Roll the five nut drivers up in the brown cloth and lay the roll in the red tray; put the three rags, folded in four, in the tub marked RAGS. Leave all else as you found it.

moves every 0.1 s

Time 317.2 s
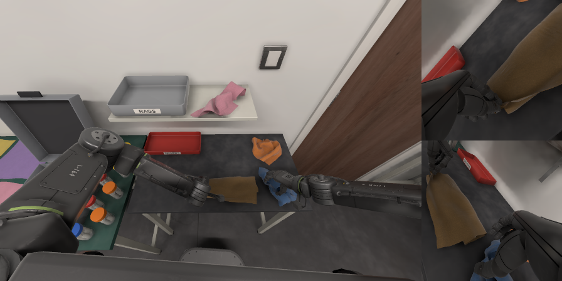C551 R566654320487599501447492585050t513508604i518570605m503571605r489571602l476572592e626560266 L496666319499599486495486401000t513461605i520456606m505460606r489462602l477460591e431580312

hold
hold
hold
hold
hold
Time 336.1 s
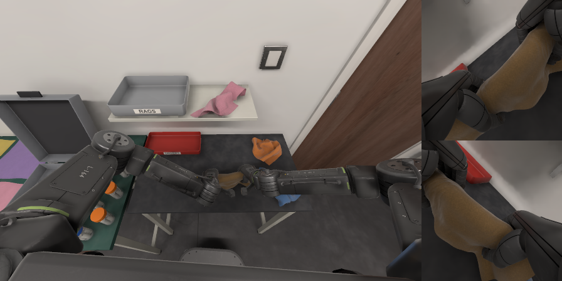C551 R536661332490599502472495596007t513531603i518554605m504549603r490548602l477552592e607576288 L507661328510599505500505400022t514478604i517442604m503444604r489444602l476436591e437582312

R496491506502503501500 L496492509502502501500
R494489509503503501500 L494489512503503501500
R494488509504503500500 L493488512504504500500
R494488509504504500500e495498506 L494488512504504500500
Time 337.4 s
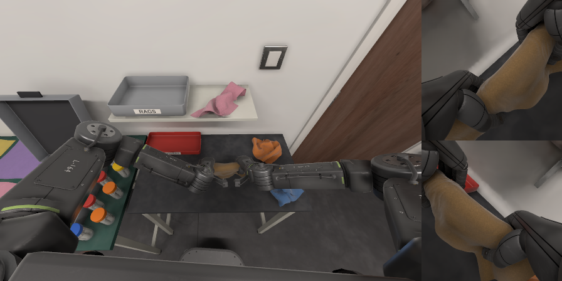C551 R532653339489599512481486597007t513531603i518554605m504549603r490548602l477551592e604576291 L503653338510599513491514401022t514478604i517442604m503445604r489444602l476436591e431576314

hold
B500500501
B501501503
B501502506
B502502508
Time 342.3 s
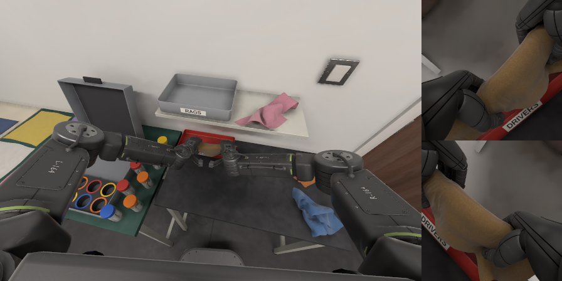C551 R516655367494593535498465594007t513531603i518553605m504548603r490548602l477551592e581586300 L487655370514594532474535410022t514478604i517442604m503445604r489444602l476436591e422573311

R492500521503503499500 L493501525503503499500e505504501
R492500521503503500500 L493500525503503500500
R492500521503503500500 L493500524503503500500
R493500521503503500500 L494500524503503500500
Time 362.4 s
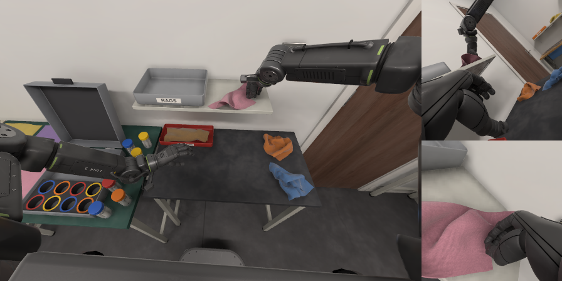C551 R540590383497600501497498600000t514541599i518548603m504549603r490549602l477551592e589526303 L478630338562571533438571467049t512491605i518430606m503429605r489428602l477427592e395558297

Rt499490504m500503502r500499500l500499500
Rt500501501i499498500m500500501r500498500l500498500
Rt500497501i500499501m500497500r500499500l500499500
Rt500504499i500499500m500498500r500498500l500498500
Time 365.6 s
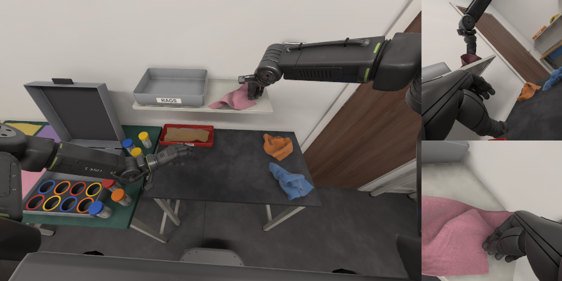C551 R541590383504600501497499600000t512541604i518540605m505539606r490538602l477539592e588525303 L478630339562571533438571467049t512491605i518430606m503429605r489428602l477427592e396558297

R508500497
R511500497
R513500497
R514500497
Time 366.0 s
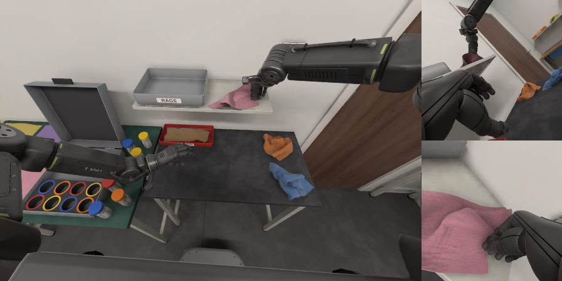C551 R544590382505600501497499600000t512541604i518540605m505539606r490538602l477539592e590525302 L478630339562571533438571467049t512491605i518430606m503429605r489428602l477427592e396558297

R515501497
R516501497
R517500497e512506495
R518500496e513508495
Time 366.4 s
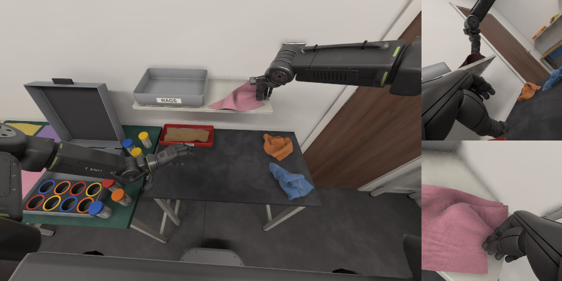C551 R549590382505600502497499600000t512541604i518540605m505539606r490538602l477539592e594525300 L478630339562571533438571467049t512491605i518430606m503429605r489428602l477427592e396558297

R518501496e513508495
R517501496
R516500496
R515500497
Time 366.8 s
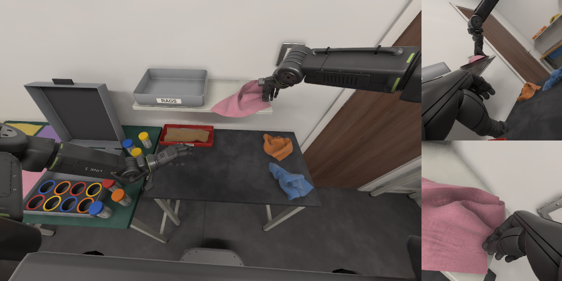C551 R556590381504600501497499600000t512541604i518540605m505539606r490538602l477539592e599528298 L478630339562571533438571467049t512491605i518430606m503429605r489428602l477427592e396558297

R514500497
R512501497
R510500497
R508500498
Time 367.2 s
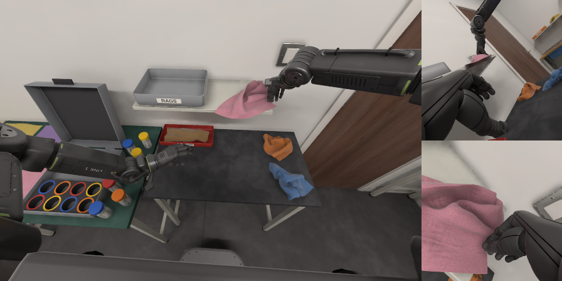C551 R560590380504600501497499600000t512541604i518540605m505539606r490538602l477539592e601528296 L478630339562571533438571467049t512491605i518430606m503429605r489428602l477427592e396558297

R506496498t503515493i499492496m499497497r500503500l499503500
R504493498t502505498i499497499m499499499l500503500
R503489498501500500500t501492500i500506501m499509501r500506500l500509500
R502488497502499500500t501495501i500502500m500503500r500503500l500504500
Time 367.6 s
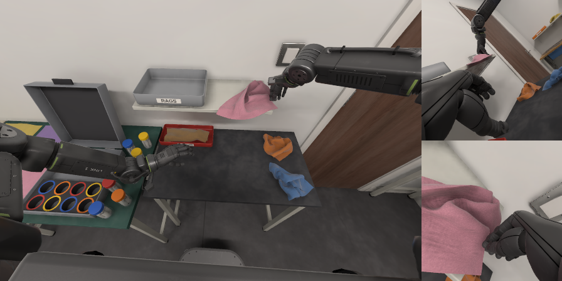C551 R562589380505600502497499600000t511540604i518543606m503541605r490541602l477543592e603528294 L478630339562571533438571467049t512491605i518430606m503429605r489428602l477427592e395558297

R504490496505494502500t501490501i500505500m500508501r500507500l501504499
R507492495509489503500t501495501i500501500m500502500r500502500l500501500
R510493493512485505500t502492501i500509501m500506500r500507500l500506500
R513494491512484505500t502499500i500506501m500500499r500501500l499502500
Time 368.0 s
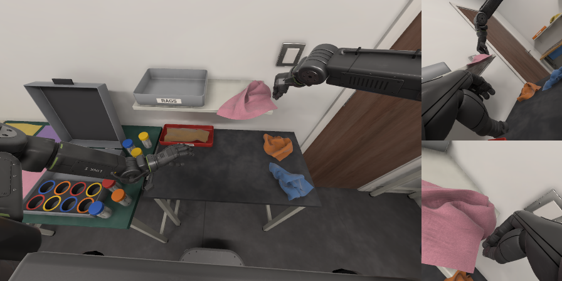C551 R564585379501599511486489598000t511533605i518543606m503546605r490547602l477548592e609529289 L478630338562571533438571467049t512491605i518430606m503429605r489428602l477427592e396558297

R514496490512483506500t501494500i500508500m500505500r500506500l500506500e524511476
R514497490512483506500t500500499i500503499m500499500r500499500l499500500
R513497491513483506500t500495500i500508500m500505500r500505500l500505500
R512497491513484506500t500499500i500503499m500501500r500501500l500501500
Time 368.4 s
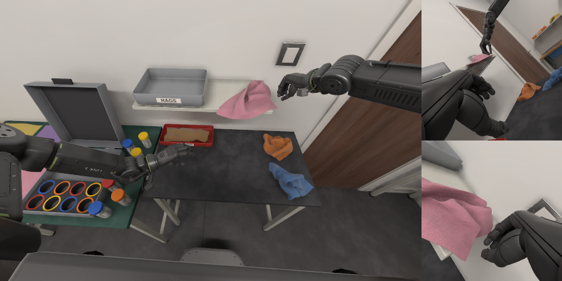C551 R568584377490596525467473590007t512529604i518549606m503549605r490550602l476552592e617533281 L478630339562571533438571467049t512491605i518430606m503429605r489428602l477427592e395558297

R510498491513484506500t500494500i500507500m500507500r500506500l500506500
R509500491512484506500t500498500i500501499m500502500r500501500l500501500
R507501493512484507500t500493500i500506500m500507500r500506500l500506500
R506502493511484508500t500498500i500502500m500502500r500502500l500502500
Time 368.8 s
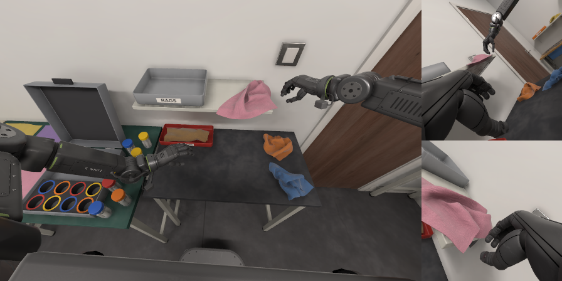C551 R571583374477590536453457577017t512525604i518554605m503554605r490554602l477556592e623542274 L478630339562571533438571467049t512491605i518430606m503429605r489428602l477427592e395558297

R505504494511484509500t500493500i500507500m500507500r500507500l500507500
R504506493511483510500t500498500i500502500m500502500r500502500l500502500
R504508494511483510500t500493500i500506500m500506500r500506500l500506500
R503509494511483510500t500498500i500502500m500501500r500502500l500502500
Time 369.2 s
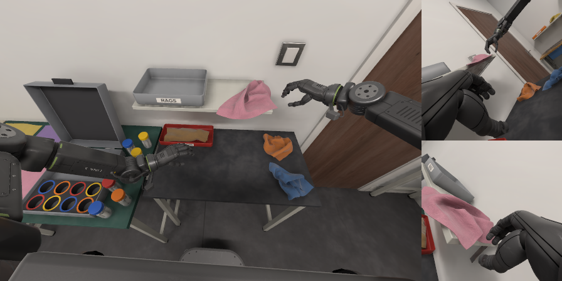C551 R572585373460582541444443560027t512520604i518559605m503560605r490560602l477561592e624557271 L478630339562571533438571467049t512491605i518430606m503429605r489428602l477427592e395558297

R502511494511483510500t500495500i500504500m500504500r500505500l500505500e491538505
R501512494510484510500r500503500e488537507
R500509495507489507500i500502500l500502500e490527506
R500505497
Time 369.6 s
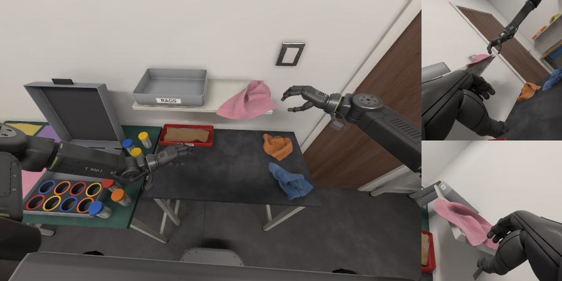C551 R573589371443571541442430542035t512515604i518563605m503563605r490564602l477566592e621569272 L478630339562571533438571467049t512491605i518430606m503429605r489428602l477427592e395558297

hold
hold
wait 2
R499499499
hold
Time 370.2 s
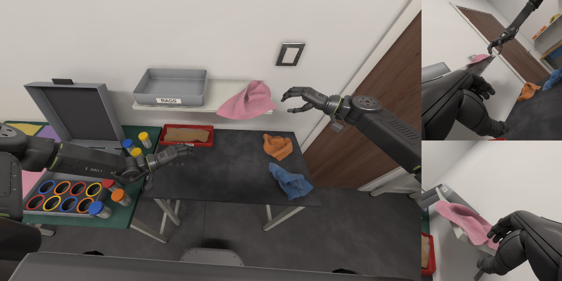C551 R573589371442571541442429541036t512515604i518563605m503564605r490564602l477566592e621570273 L478630339562571533438571467049t512491605i518430606m503429605r489428602l477427592e395558297

R498498499
hold
hold
hold
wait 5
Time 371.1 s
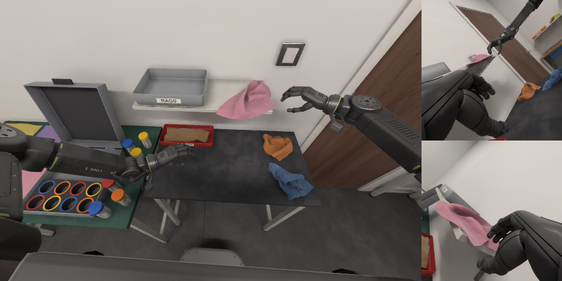C551 R572589371442571541442429541036t512515604i518563605m503564605r490564602l477566592e621570273 L478630339562571533438571467049t512491605i518430606m503429605r489428602l477427592e395558297

R498501498501500501500 L507489499504496496500t500498500i500501500m500501500r500502500l500502500e495510493
R497502497502500503500 L515478500507491491500t501492500i500504500m500502500r500504500l500503500e491518487
R496503497502500503500e497512499 L520471500509488488500t501500500i500500499m500501500e490526482
R496502497503500503500e496513500 L520469502510487487500t500494500i500504500m500503500r500504500l500503500e496526488
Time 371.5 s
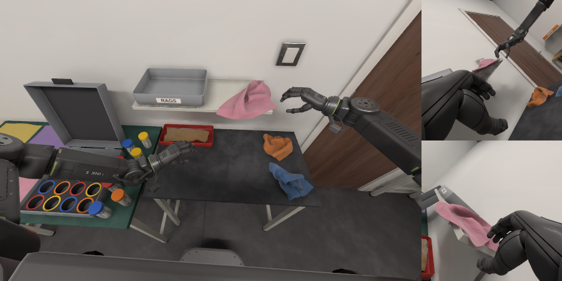C551 R572589371440569542444427539036t512515604i518563605m503564605r490564602l477566592e621572272 L483624339565563543447578466043t513487605i518432605m503430605r489431602l477430592e393563293

R496503498503500503500e495513500 L520470504510486487500t500499500i500502500r500502500e503522497
R496503498502500504500e495512500 L521471506510486487500i500502500m500501500r500504500l500503500
R496503499502500504500e495512500 L522472507510486487500t500491498i500505499m500503499
R496502498502500504500e495512500 L522472508510486488500t500499500i500502500m500504500r500502500
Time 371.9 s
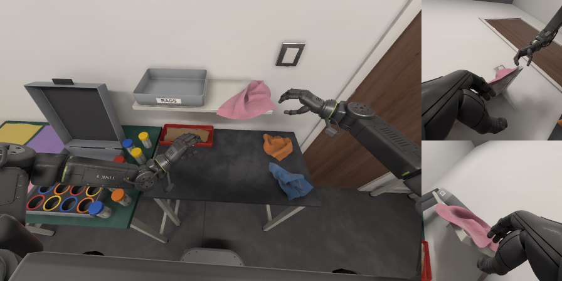C551 R570591371438565544447424537036t512515604i518563605m503564605r490564602l477566592e619576272 L490613342564547561465589469038t513485605i518435605m503433605r489435602l477433592e395570294

R496502498503500503500e495513500 L523471510511487489500t500493499i500504500m500503500
R495501498503500503500e494513500 L524469512511487490500t500504500i500500501m500502500
R495502499503500503500e493513502 L524469515511488491500t500503500m500501500
R495501499502500503500e493511501 L524469518511488492500i500499500e528516516
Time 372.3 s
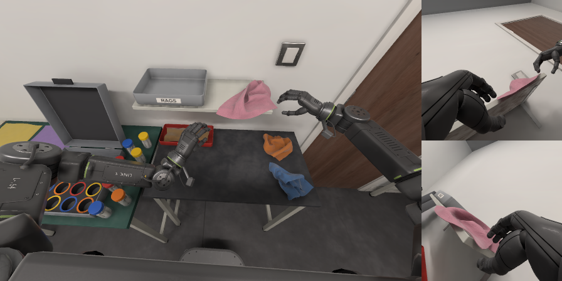C551 R569591371435561546450421535036t512515604i518563605m503564605r490564602l477566592e618580271 L499602347558530576481596477034t513483604i518437606m503436605r489436602l477434592e403576299

R495501499e494510502 L523474518511488492500e529522511
R495501499501500502500 L521479518510489493500e529527506
R495500500 L517488517507492495500e524525502
R494500500e494507503 L512494516504495497500e518520500
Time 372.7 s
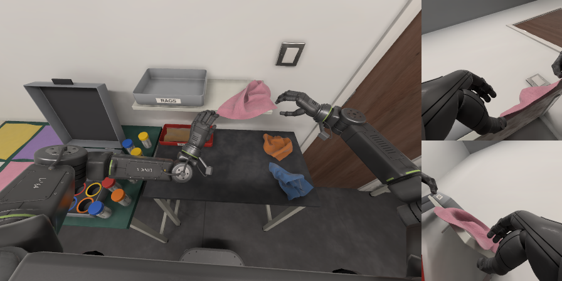C551 R567592371434558547452419534036t512515604i518563605m503564605r490564602l477566592e616583271 L506594355550516585492599487035t513485604i518437605m503436605r489436602l477434592e413584302

R494500501e494507504 L509498514e513515499
R494500501e494507504 L508500513e511510500
R494499501e494506504 L506501512
R494499501e494505504 L504501510
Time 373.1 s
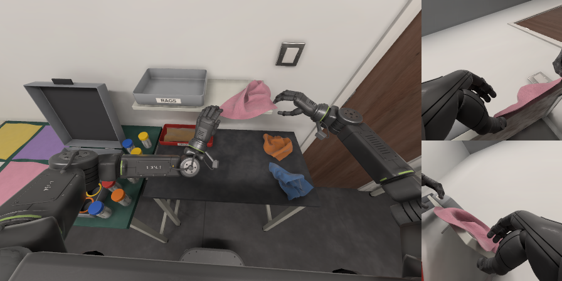C551 R565592372433558547452419534036t512515604i518563605m503564605r490564602l477566592e614586272 L510593360548514587493599488035t513485604i518437605m503436605r489436602l477434592e417588302

Re496504504 L502501506
hold
hold
L499499499
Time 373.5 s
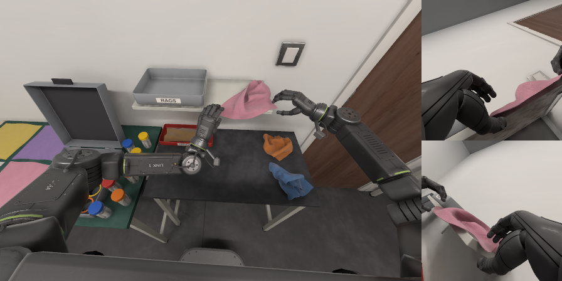C551 R565592372433558547452419534036t512515604i518563605m503564605r490564602l477566592e613586272 L511594362548514587493599488035t513485604i518437605m503436605r489436602l477434592e418588303

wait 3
L498499499
hold
L498500499
hold
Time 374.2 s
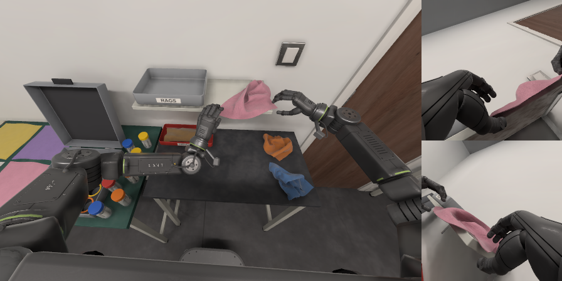C551 R565592372433558547452419534036t512515604i518563605m503564605r490564602l477566592e613586272 L510594362548514587493599488035t513485604i518437605m503436605r489436602l477434592e418588303

hold
L499499499
hold
R498499499t501504500i500498500m500499500r500498500l500499500 L500499500t500497500i500501500r500502500l500502500
R496499500t501509499i500496500m500498500 L501499503t500492499i500504500m500502500
R495499501t500501500i500499500m500499500r500496500l500496500e494505505 L502499505t500497500m500504500r500504500l500504500
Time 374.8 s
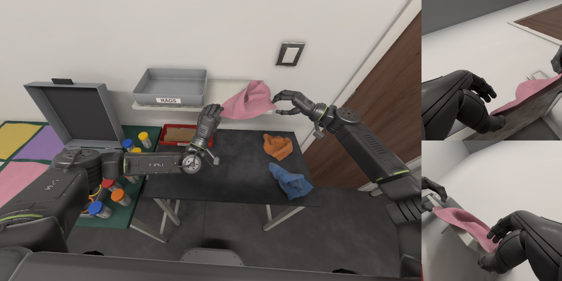C551 R564592372433558547452419534031t513518604i518562605m503563605r490563602l477565592e613586272 L510594363548514587493599488032t513482604i518438605m503437605r489437602l477435592e418588303

R495499502t500507499i500496499m500497499e492507505 L502498506t500495500i500504500m500502500
R496500501t500499500i500499500m500498500l500498500 L501499505t500501501i500501500m500501500
R497499500t500504500i500497500l500499500 L500499502t500496500i500503500m500501500
Rt500497501i500500501 Lt500502500i500499500
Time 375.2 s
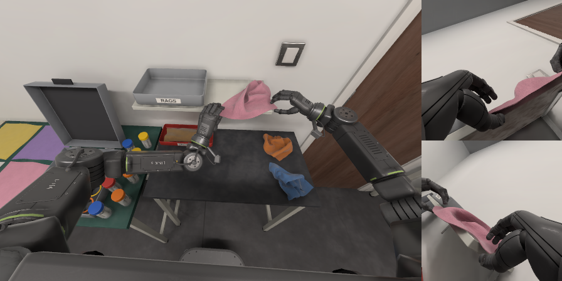C551 R563592373433558547452419534026t513521604i518559605m503560605r490560602l477562592e612588273 L511594365548514587493599488026t513479605i518441605m503439605r489440602l477438592e420588303

Rm500499500 Li500499500
Rt500501500i500497500m500495500r500496500l500496500 Lt500499500i500502500m500505500r500504500l499504500
Rt500506499i500496499m500498500 Lt500494499m500501500
Rt500503500i500497500m500498500r500498500l500498500 Lt500499500i500502500m500501500r500501500l500502500
Rt500504499i500497499m500499499r500499500l500499500 Lt500497500i500502500m500501500r500501500l500502500
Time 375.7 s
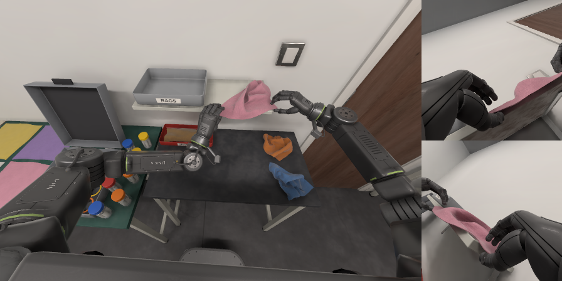C551 R563592373433558547452419534020t513524604i518556605m503557605r490557602l477558592e611588273 L511594365548514587493599488021t513476604i518444605m503442605r489443602l477441592e420588303

Rt501510497i500494498m500496499 Lt501491497i500506498m500504499
Rt500499500i500501500m500499500 L499499499t500499500i500501500m500501500l500501500
Rt500501501i500498501m500496501r500495500l500495500 Lt500495499i500503500m500501500r500506500l500505500
Rt499496501i500503501m500501500r500494500l500494500 Lt499504502i500499501m500501501r500502500l500502500
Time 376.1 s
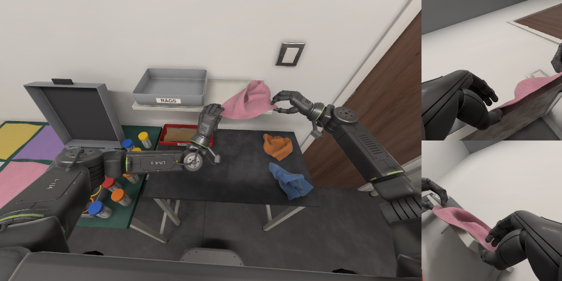C551 R563592373433558547452419534015t513526604i518554605m503555605r490556602l477557592e611588273 L511594365548514587493599488015t513473603i518446605m503444605r489445602l477443592e420588304

Rt500507498i500497499m500498499 Lt500501501i500501500r500504500l500504500
Rt499500500i500499500m500499500r500498500l500498500 Lt500495499i500503499m500502499r500504500l500504500
Rt501507498i500495499m500497500r500497500l500497500 Lt500499500i500502500m500502500r500501500l500501500
Rt502513496i500492498m500495499r500497500l500497500 Lt500496499i500502500m500502500r500503500l500503500
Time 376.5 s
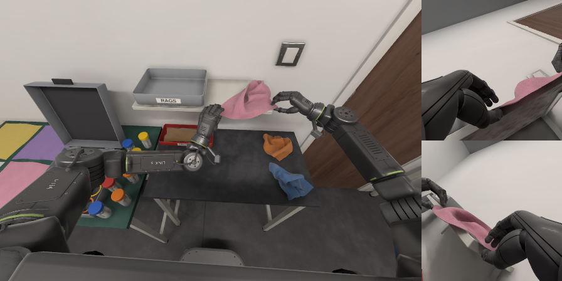C551 R563592373433558547452419534011t513529603i518551605m503553605r490550602l477552592e611588273 L511594365548514587493599488010t513471603i518449605m503446605r489449602l477448592e420588303

Rt500498501i500500501m500499500r500502500l500502500 Lt501490497i500505499m500503499
Rt500499501i500500501m500499500r500498500l500498500 Lt500501500i500499500m500501500r500501500l500501500
Rt500506498i499495499m500498500r500497500l500497500 Lt500497499i500502499m500502499r500503500l500503500
Rt502517493i499489496m501494498 Lt499505502i500499501m500501501r500501500l500501500
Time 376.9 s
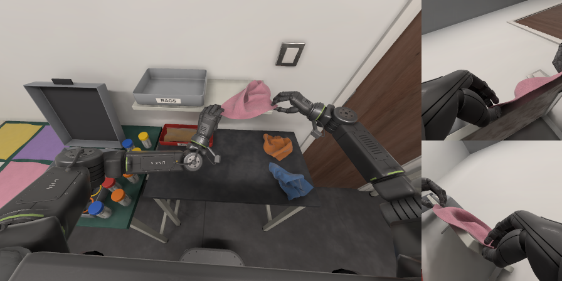C551 R563592373433558547452419534003t513533603i518548605m503550605r490548602l477550592e611588273 L511594365548514587493599488006t513468603i518450604m503448605r489451602l477449592e420588303

Rt499496502i500500501m500499501r500501500l500501500 Li500499500m500499500r500502500l500502500
Rt500498501i500499500m500501501r500498500l500499500 Lt501494498i500503499m500502499l500501500
Rt501506498i500494498m500499500r500497500l500497500 Lt500501501i500501500m500502500r500499500l500499500
Rt502516494i500490496m500496498r500495500l500495500 Lt500497499m500501500r500501500l500501500
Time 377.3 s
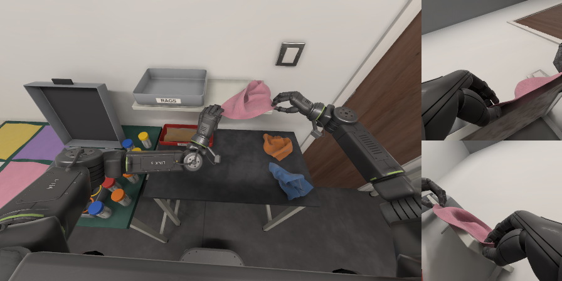C551 R563592373433558547452419534001t513534603i517547605m503549605r489546602l477548592e612588273 L511594365548514587493599488002t513466603i518452604m503450604r489453602l477451592e420588304

Rt501512495i500492497r500497500 Lt501492497i500504499m500502499
Rt501510497i499493498m500498500 Lt500502501i500500501m500501501r500499500l500499500
Rt500507497i499494498 Lt500499500i500501500m500501500r500502500l500502500
Rt500505498i499495498m500500501 Lt501492497i500505498m500502499
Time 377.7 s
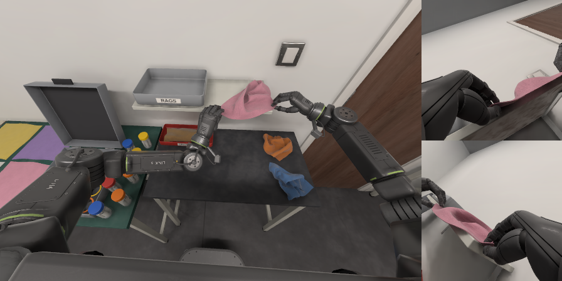C551 R563592373433558547452419534000t513535603i517547605m503546604r490543602l477544592e612588273 L511594365548514587493599488002t513467603i518452605m503451605r489453602l477451592e420588304

Rt500503499i500495499r500499500l500499500 Lt502483493i499509496m500505498r500503500l500503500
Rt500501500i500496499 Lt501487495i499507497m500503499r500502500l500502500
Rt501507498i500494498m500499499
Rt502515494i499490496m500496498r500499500 Lt501495498i500505498m500500501r501502499
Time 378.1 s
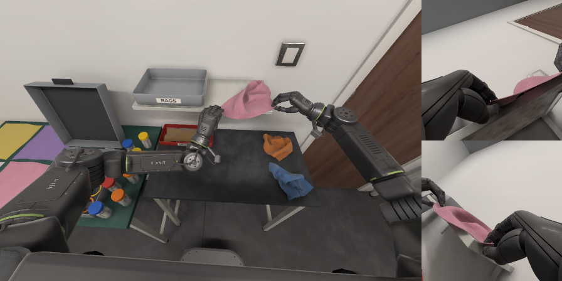C551 R563592373433558547452419534000t513535603i518547605m503546605r489542602l477543592e612588273 L511594365548514587493599488000t513463602i517452605m503454604r489455602l477454592e420588304

Rt502519491i499488495m500495497 Lt500499500i500503500m500499501l500501500
Rm500496498
Li500504499r499500500
Lt501496499i500505499m500501500l500501500
Ri500487495l500499500 Lt501494498i500505498
hold
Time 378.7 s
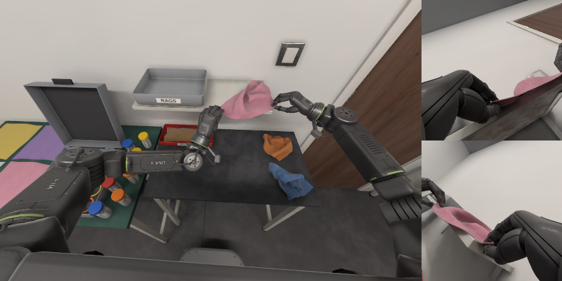C551 R563592373433558547452419534000t513536603i518547606m503545604r489541602l477543592e611588273 L511594365548514587493599488000t513463603i517453605m503454605r489456602l477456592e420588304

Rt502518492 Li500505498m500502499r501501500l500501500
hold
Rm501496499
Rr500499500
Rt502518491i498486494
Rt502519491
R500498498l500499500 L499498498
R501494495 L499495495
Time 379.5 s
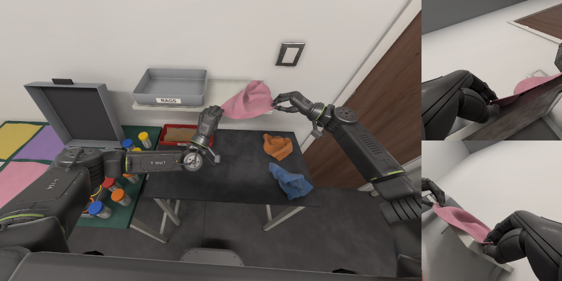C551 R563592373433558547452419534000t513536603i518547606m504545604r489540602l477542592e612588273 L511593365548514587493599488000t513463603i518452605m503454604r490457602l477456592e420588304

R502491491e502502494 L498493490
R502489486e504503491 L498492486
R502490481500500499500 L497492480499501501500t501494498
R501491475499501499500 L497492474497503502500t501493498i499506498
